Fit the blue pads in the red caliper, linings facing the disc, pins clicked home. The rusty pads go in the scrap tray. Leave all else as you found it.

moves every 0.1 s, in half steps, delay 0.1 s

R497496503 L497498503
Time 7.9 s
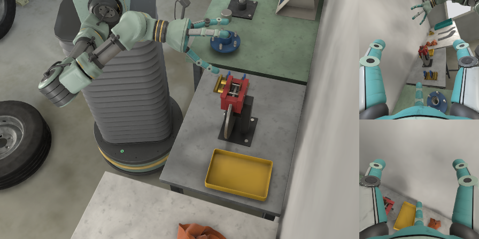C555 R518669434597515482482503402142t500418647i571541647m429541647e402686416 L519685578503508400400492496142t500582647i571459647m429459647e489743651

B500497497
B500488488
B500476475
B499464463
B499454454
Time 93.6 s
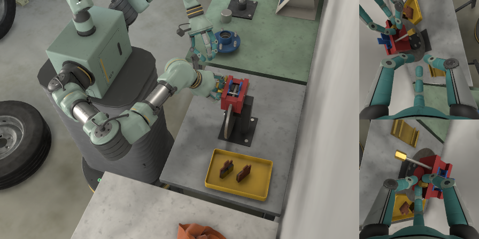C555 R518740451551579535582469451020t500485646i517509646m483508646e440701379 L511735487525575439409540512022t500519646i517490646m483491646e499693593

Rm500502500
hold
R493492499t500499500m501500500
R487484493
R477470480 L496498496t500503500i502499500m497498500
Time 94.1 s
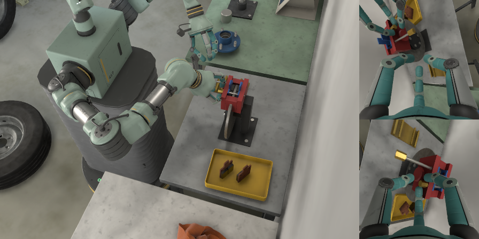C555 R517740451551579535582469451026t500479646i518510647m481510646e439701379 L512735487525575439409540512022t500519646i517490646m483491646e499693593

R464460459 L493500485
R456454440 L488502469
R450454426 L481506451
R451458424 L480506441499502499500
R455464428 L478508439
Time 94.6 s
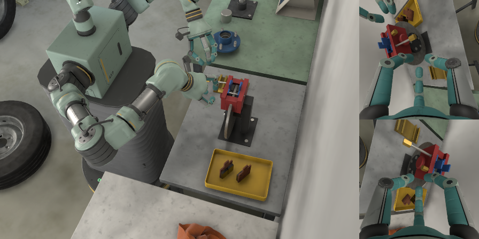C555 R509731439551579535582469451026t500479646i518510647m481510646e428699372 L509736480525575439409540512028t500522646i519489646m481489646e502691586

R464470440 L482506446
R471476452 L484504456500502500500
R477480466 L488504469
R483486478 L490502479
R489490486 L494500489
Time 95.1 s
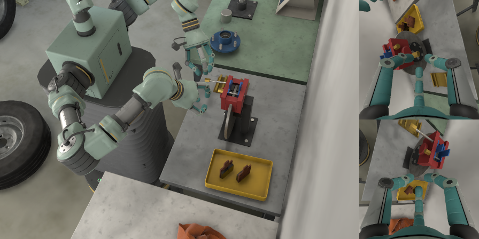C555 R503727429551579535582469451026t500479646i518510647m481510646e419699368 L507738471524575438409540513028t500522646i519489646m481489646e505690576

R494494494
hold
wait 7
R499498504
L497498503
hold
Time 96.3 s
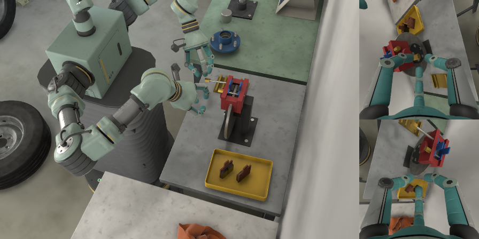C555 R503726428551579535582469451026t500479646i518510647m481510646e419699368 L506738470524575438409540513028t500522646i519489646m481489646e505690576

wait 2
L501504496
L503512489
L505520483
L505522480500502500500e511508477
L505518483
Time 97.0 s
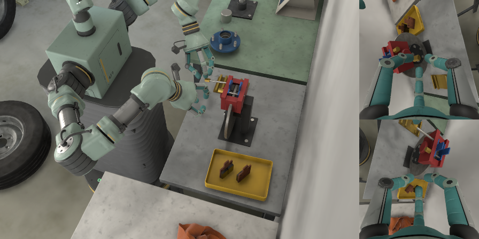C555 R503727428551579535582469451026t500479646i518510647m481510646e419699368 L507739469524575438410541513028t500522646i519489646m481489646e506690574

L503510489
L500504494
hold
hold
hold
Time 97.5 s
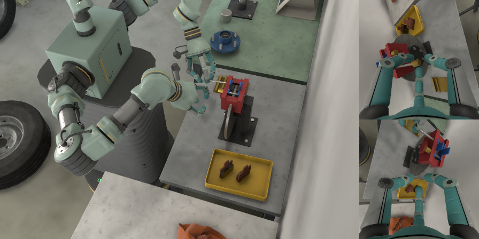C555 R503727428551579535582469451026t500479646i518510647m481510646e419699368 L508742466524575438410540514028t500522646i519489646m481489646e507691571

Lt500496500i496502500m504502500
hold
Lt500496500
Lt500496500i496502500m504502500
Lt500496500i496502500m504502500
Lt500496500i496502500
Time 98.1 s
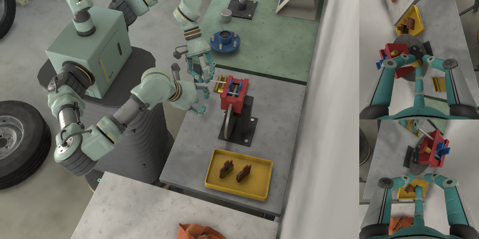C555 R503727428551579535582469451026t500479646i518510647m481510646e419699368 L508742466524575438410540514018t500517646i515491646m485491646e507691571

Lt500496500i500501500m502501500
Lt500496500i501500500m500499500
Lt500496501
Lt500496501
Lt500495500
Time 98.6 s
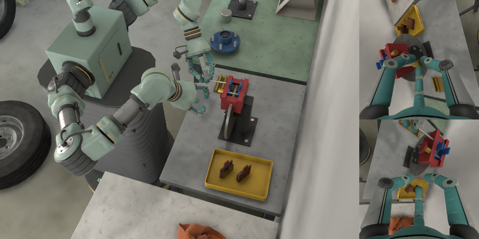C555 R503727428551579535582469451026t500479646i518510647m481510646e419699368 L508742466524575438410540514014t500511647i515492647m486491647e507691571

Lt500498498i495502498m504503498
Lt500497497i492504497m507505497
Lt500499498i494503497m505504497
Lm506503498
Lt500497498i495502497m507502497
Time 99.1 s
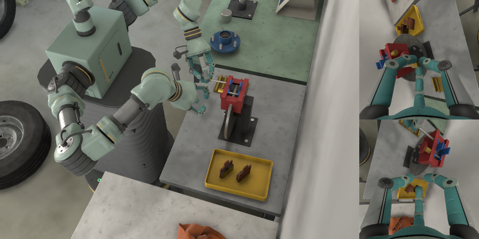C555 R503727428551579535582469451026t500479646i518510647m481510646e419699368 L508742466524575438410540514009t500508645i513494646m487494646e507691571

Lt500496498i494502498
Li494503497m508502496
Lm508503496
hold
Li493503497
L499494501500500503500
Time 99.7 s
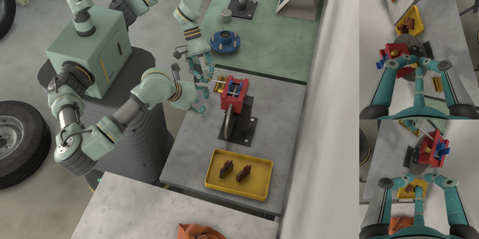C555 R503727428551579535582469451026t500479646i518510647m481510646e419699368 L508742466524575438410540514008t500508645i513494646m487494646e507691571

L497492500501498507500t500496498
L499488499503498511500m509504496
L499486499504498513500
L501486499504498513500i492504496
L504486499503498511500m509504495
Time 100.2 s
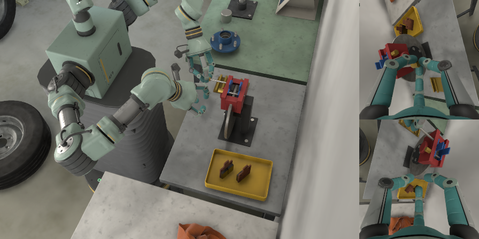C555 R503727428551579535582469451026t500479646i518510647m481510646e419699368 L508741466520577439407535514008t500508645i513494646m487494646e507691571

L510490496
L520494494t500495498m510504495
L528498491
L535498490i491504496
L537498488t500495497m510504495
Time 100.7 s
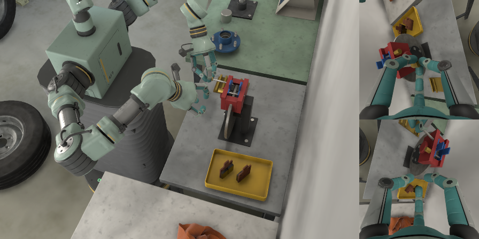C555 R503727428551579535582469451026t500479646i518510647m481510646e419699368 L512740465517579441406530513007t500507645i513494646m488494646e508691569

L537498488
L530498490
L521496493
L511496497
L506496500
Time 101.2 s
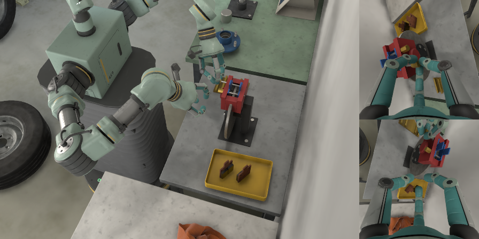C555 R503727428551579535582469451026t500479646i518510647m481510646e419699368 L518740462517579441406530514007t500508645i512495646m488494646e509693567

hold
hold
L508496500
L518496498499498499500
L527494495
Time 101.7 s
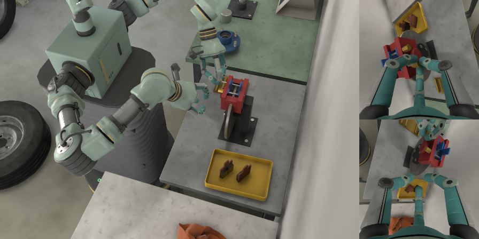C555 R503726428551579535582469451026t500479646i518510647m481510646e419699368 L519740462517579441406530513007t500508645i512495646m488495646e509693567

L531494494
L534492494
L534490494
L532490495t500493497i492501496m510500496
L532490495t500491496i490501495m510500496
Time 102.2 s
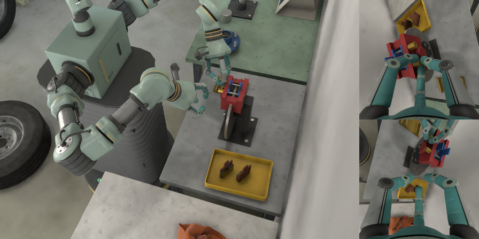C555 R502726429551579535582469451026t500479646i518510647m481510646e419699368 L523740460516579441405530513009t500513647i513499645m488501644e510694565

hold
hold
hold
L524494498
hold
hold
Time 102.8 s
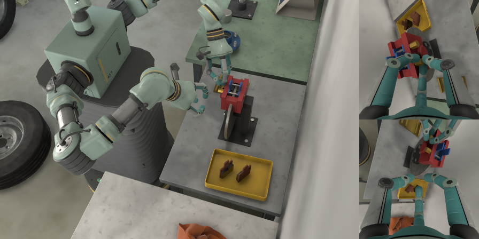C555 R502726429551579535582469451026t500479646i518510647m481510646e419699368 L524739460516579441405529514012t500516648i513501645m488504644e510694565

L514496500
L506496503
L496498504
L487500507
L485498507
L485498507500500497500i489502495m509500496
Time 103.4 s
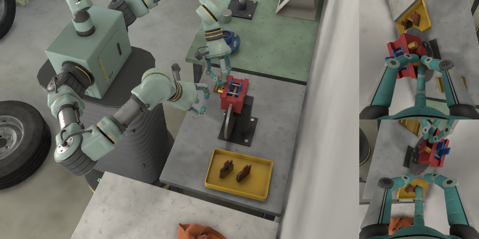C555 R503727428551579535582469451026t500479646i518510647m481510646e419699368 L523740460517579441406530513008t500511647i513497645m489499645e510694566

hold
Lt500493497i488504494m510503495
Lt500495497m510504494
hold
R497496503
Lt500496498m511505494
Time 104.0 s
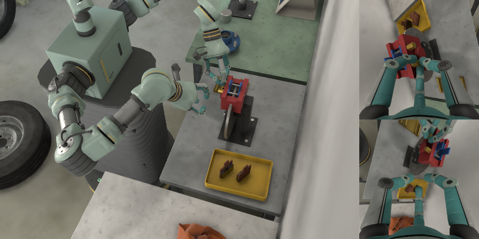C555 R503727428551579535582469451026t500479646i518510647m481510646e418699368 L522740461518579441406531513007t500508645i513494646m488496645e510693566

Lt500498499i494503497m506503497
Lt500500501i500501500m500501500
Lt500502500i501499500m499499500
Lt500503500i502499500m498499500
Lt500505500i503498500m497498500
Lt500509500i505497499m494496500
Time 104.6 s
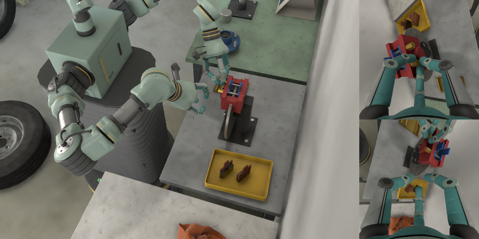C555 R503726428551579535582469451026t500479646i518510647m481510646e418699368 L521740461518579441406531513011t500510645i516493647m487495645e509693566

Lt500509501i504497500m496496501
Lt500507501i501498500m497496501
Lt500504501
hold
L497492506
L494484514m500499500
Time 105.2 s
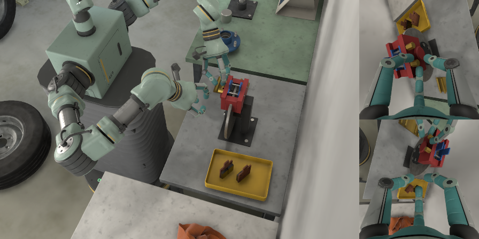C555 R503726428551579535582469451026t500479646i518510647m481510646e418699368 L521740461518579441406531513025t500520647i518490647m482491646e509693566

L495470531
L498460554
L502454575e475488568
L507454588
L509460590
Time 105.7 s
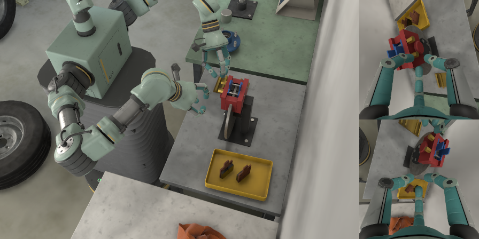C555 R503726428551579535582469451026t500479646i518510647m481510646e419699368 L521733470518579441406531513025t500521647i518490647m482490646e506691577

L509464582
L508470569
L506476557
L505482544
L502486530
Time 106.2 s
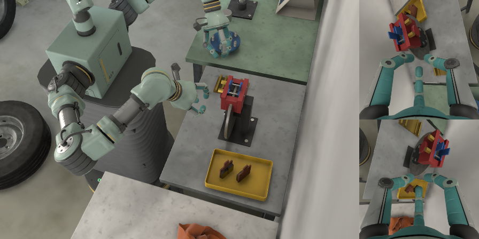C555 R503726428551579535582469451026t500479646i518510647m481510646e419699368 L524727485518579441406531513025t500521647i518490647m482490646e501692589

L500490517
hold
hold
hold
hold
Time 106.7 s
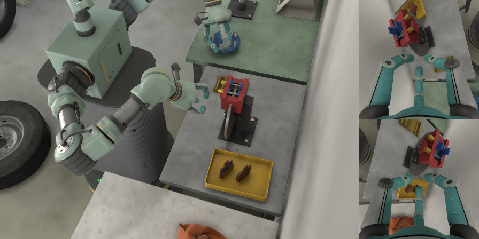C555 R503726428551579535582469451026t500479646i518510647m481510646e419699368 L524726488518579441406531513025t500521647i518490647m482490646e500692591

hold
hold
hold
hold
hold
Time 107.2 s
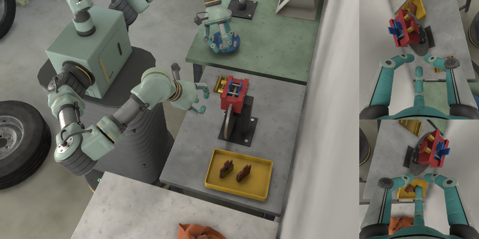C555 R503726428551579535582469451026t500479646i518510647m481510646e419699368 L524726488518579441406531513025t500521647i518490647m482490646e500692591

hold
hold
hold
hold
hold
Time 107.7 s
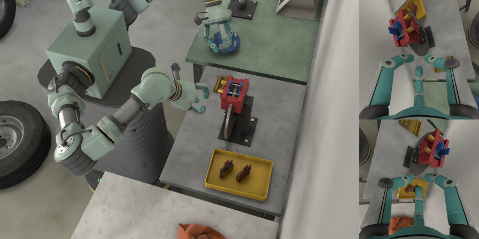C555 R503726428551579535582469451026t500479646i518510647m481510646e419699368 L524726488518579441406531513025t500521647i518490647m482490646e500692591

done
